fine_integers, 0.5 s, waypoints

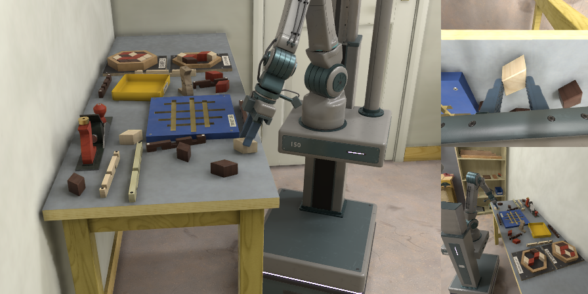R 497 -140 41, 21 -34 -92, 87 50 1, 34. Base. Camera 1702 238 648, -84 -31 -45, -34 94 -2
49699,-14018,4087,13825,23957,-2814,3373,0,0,0

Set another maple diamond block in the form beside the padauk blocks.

47240,-17806,10699,15001,23308,-3058,3068,-2,-1,-3
